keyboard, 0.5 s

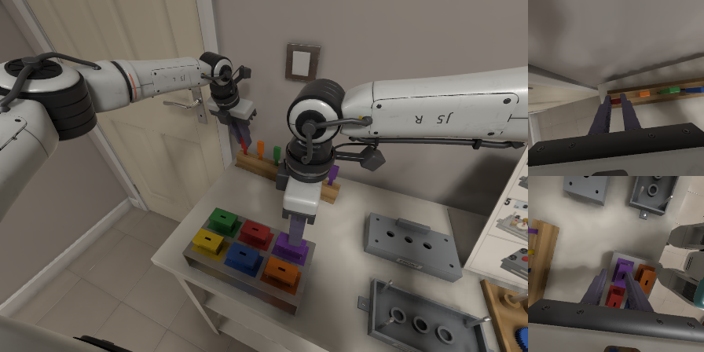R 68 379 244, 1 100 1, -28 1 -96, 42. L -65 399 594, 17 94 30, 87 0 -49, 21. Base. Camera 502, 0 69 73, 100 0 0

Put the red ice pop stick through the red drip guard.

R> d62 r13 w99 i2 q37 l5 L> d5 r98 s30 q1 x5
